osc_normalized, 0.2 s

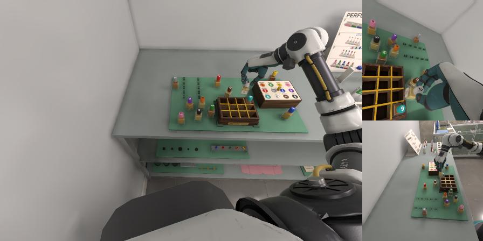R 476 -442 154, 1 -1 -100, 78 62 0, 9, tips 14 35 124, 25 62 126, 6 56 124, -10 42 56, -22 42 51. Base. Camera 78 -27 579, 55 -16 -82, -28 -96 1

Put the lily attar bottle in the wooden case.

[-0.084, 0.059, -0.084, 0.002, 0.005, 0.205, 1.00, 0.000, 0.000, 0.000, 0.000, 0.000, 0.000, 0.000, 0.000, 0.000, 0.000, 0.000, 0.000, 0.000, 0.000, 0.000, 0.000, 0.000, 0.000]
